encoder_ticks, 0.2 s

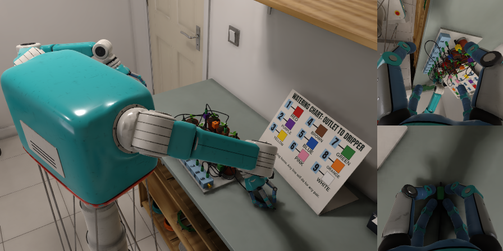R joints 53 42 -90 77 44 -90 -75, 436 -417 18, 3 -69 -72, -72 49 -50, 21, tips 0 -19 123, 19 0 123, 0 15 122, -16 0 122. L joints 27 71 -31 124 84 -64 -87, 394 255 238, 23 -49 -84, 74 65 -18, 99, tips 0 56 123, 56 0 123, 0 -56 123, -56 0 124. Torso joints 585. Base. Camera -406 -787 1003, 60 54 -59, 67 -74 0
2647,2531,1023,2928,2545,1027,1197,21,0,-19,123,19,0,123,0,15,122,-16,0,122,2353,2854,1698,3462,3001,1323,1055,99,0,56,123,56,0,123,0,-56,123,-56,0,124,585,0,0,2048

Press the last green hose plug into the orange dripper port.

2648,2536,1023,2936,2547,1024,1197,27,0,-19,123,19,0,123,0,21,124,-21,0,124,2353,2855,1699,3463,3002,1323,1055,100,0,56,123,56,0,123,0,-56,123,-56,0,123,585,0,0,2048
